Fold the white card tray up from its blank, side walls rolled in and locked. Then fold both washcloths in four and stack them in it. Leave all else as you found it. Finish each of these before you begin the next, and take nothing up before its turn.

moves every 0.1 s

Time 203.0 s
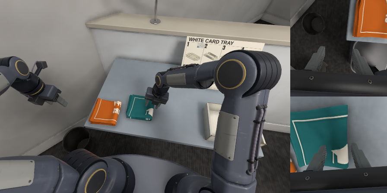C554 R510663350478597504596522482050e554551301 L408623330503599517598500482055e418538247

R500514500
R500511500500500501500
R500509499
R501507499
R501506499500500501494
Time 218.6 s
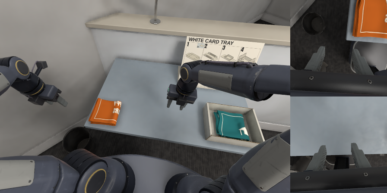C554 R534637333490599502598510482050e567535273 L408623330503599517598500482055e418538247

R463503504500500502500
R464504504500500502500
R463504504501500502500
R463504503501500502500
R463506503
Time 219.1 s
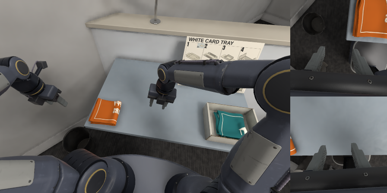C554 R513639336487599502597513482050e557537281 L408623330503599517598500482055e418538247

R465507504500500502500
R465507504
R465507503501500502500
R465508503501499502500
R467508503501500502500
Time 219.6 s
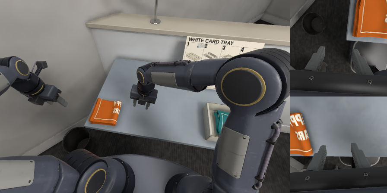C554 R494644338485599503597516482050e545541288 L408623330503599517598500482055e419538247

R467509503501500502500
R468509503501500502500
R469510503500500502500
R469511503500500502500
R470511503501500502500
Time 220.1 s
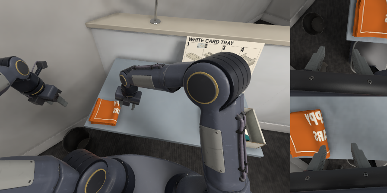C554 R476649341482598503597518482050e533548293 L408623330503599517598500482055e419538247

R470511503
R471512503501500502500
R473512503
R484507501
R495501499500500501500
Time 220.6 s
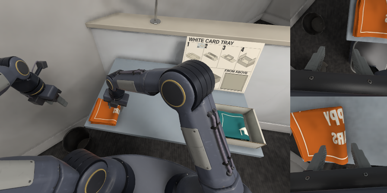C554 R462656343480598504596520482050e523555297 L408623330503599517598500482055e419538247

hold
hold
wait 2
R502499499
hold
hold
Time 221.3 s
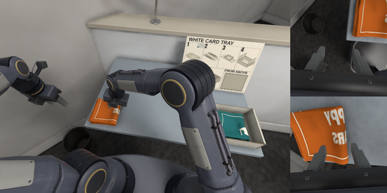C554 R462655343479598504596521482050e524555297 L408623330503599517598500482055e419538247

hold
R499508499
R497517499501499501500
R496521500
R497518500501499501500
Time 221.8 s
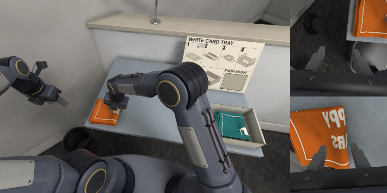C554 R461662343478598504596522483050e522558299 L408623330503599517598500482055e419538247

R498515499501499502500
R499512499
R500511499500499501500
R500509499
R500507499
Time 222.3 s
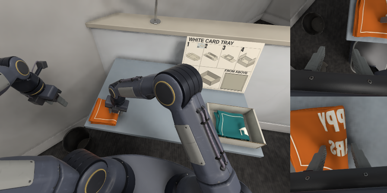C554 R460669343477597504596524485050e520562301 L408623330503599517598500482055e419538247

R500506499500500500494
R500503500501500501500
R498501500501500503488
R497499499501500504500
R498499499500500503493
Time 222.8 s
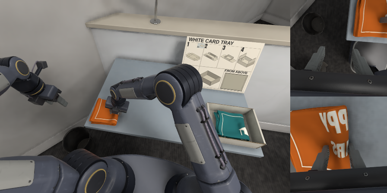C554 R459670343473596505595528485032e521563303 L408623330503599517598500482055e419538247

R497499499500500503500
R497500499501500503494
R497499500501500503500
R498499500500500503493
R497499500500500503500
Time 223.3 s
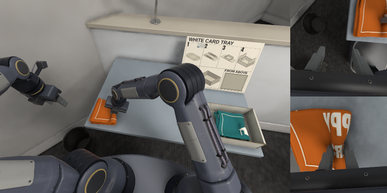C554 R457670344467594506593533485021e523563304 L408623330503599517598500482055e419538247

R497499499501500502492
R497499499
R497499499500500500492
R498499499500500500492
R499498499500500501493
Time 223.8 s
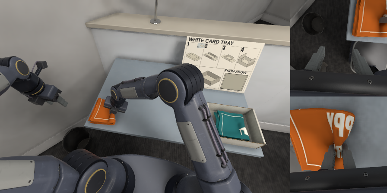C554 R455670344466594506593534486013e523563304 L408623330503599517598500482055e419538247

R500499500500500501493
R500500500500500500494
R500499499500500500494
R501499499500500500494
hold
hold
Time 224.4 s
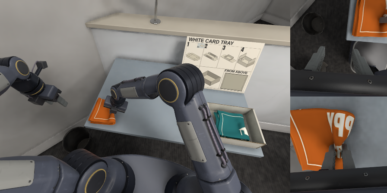C554 R455669344466594506593534485013e523563304 L408623330503599517598500482055e419538247

hold
R501494499
R501487499500500499500
R501483499
R502483498500500499500
R503483499
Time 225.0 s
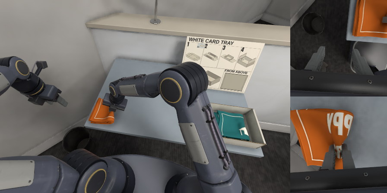C554 R456663344468594506593533485012e524560302 L408623330503599517598500482055e419538247

R503482499500500499500
R504480499500500499500
R504479498500500499500
R506477498500500499500
R509475498500500498500
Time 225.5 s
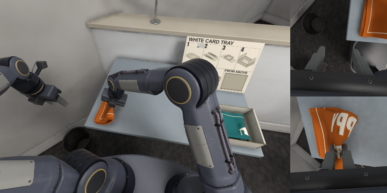C554 R458653343469595506594531485012e526555298 L408623330503599517598500482055e419538247

R514472498
R517471497500500498500
R520471497
R521471497499500498500
R524473497
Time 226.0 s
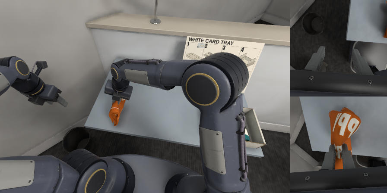C554 R467638342473596505595528485012e534546291 L408623330503599517598500482055e419538247

R525477496500500498500
R526481496
R529483496500500499500
R533485495499500499500
R537485495499500498500
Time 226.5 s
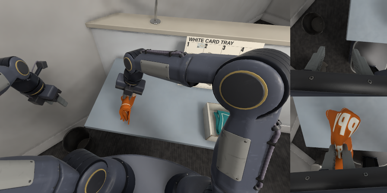C554 R482628340475597505595526485012e546540285 L408623330503599517598500482055e419538247

R540485495
R543486494
R543487494500500499500
R545488494500500498500
R544491494
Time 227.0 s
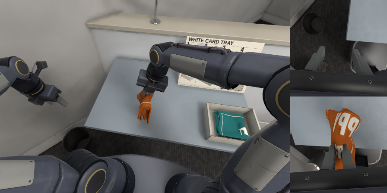C554 R504621338477597505596523485012e560535276 L408623330503599517598500482055e418538247

R543492494499500499500
R542494493499501498500
R540496494
R537498495
R535499495500500499500
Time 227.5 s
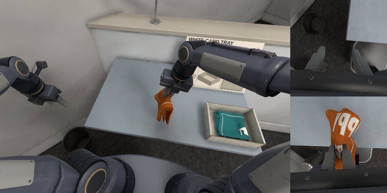C554 R526618335479598504596522484012e570533267 L408623330503599517598500482055e418538247

R535499495
R535499495
R535499495500500499500
R533499495
R534500495500500499500
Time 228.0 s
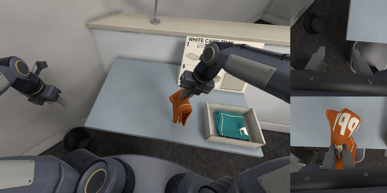C554 R544618333480598504597521484012e577533260 L408623330503599517598500482055e418538247

R534500495499500499500
R533499495
R533499495500500499500
R532499495
R532499495500500499500
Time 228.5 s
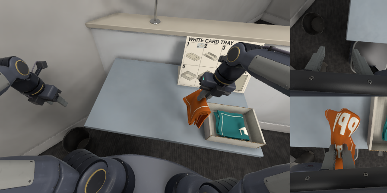C554 R562618330481598503597519484012e580533255 L408623330503599517598500482055e418538247

R531500495
R531500495500500498500
R530499496
R530499496
R529500495
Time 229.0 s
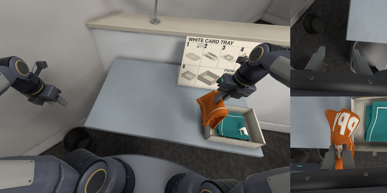C554 R579618328482598503597518484012e582534253 L408623330503599517598500482055e418538247

R529500495500500499500
R529499495
R527499496
R528500496500500499500
R525500496
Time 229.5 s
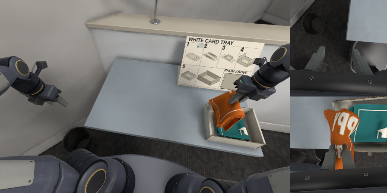C554 R594618326483599503597517484012e584534253 L408623330503599517598500482055e418538247

R515499497
R505499498500501499500
hold
hold
hold
